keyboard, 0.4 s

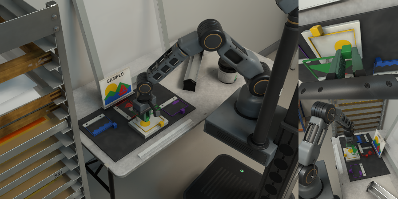R -10 1107 1177, 0 100 0, -74 0 -68, 17. Base. Camera 1206, 1 65 76, 100 -1 0

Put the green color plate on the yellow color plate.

> d15 f6 s27 x17
